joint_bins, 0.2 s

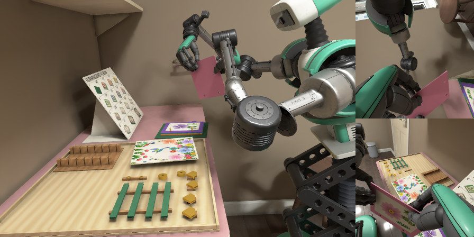R joints 93 45 -38 89 109 -100 10, 505 -158 275, -41 27 -87, 64 77 -7, 0, tips 16 40 124, 21 51 126, 6 50 124, -13 48 122, -28 49 110. L joints 87 37 -49 125 102 -57 -79, 415 -80 262, 56 -66 -50, 77 64 1, 2, tips 16 -36 124, 22 -53 126, 5 -51 126, -12 -49 121, -27 -50 108. Torso joints 134. Base. Camera 385 1025 385, 17 -95 -26, -99 -16 -7

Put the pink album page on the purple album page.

128 128 128 128 128 128 128 1 128 128 128 128 128 128 128 128 128 128 128 128 128 128 128 128 128 128 128 128 128 128 53 128 137 129 127 118 129 128 119 128 128 119 128 127 119 129 128 128 128 128
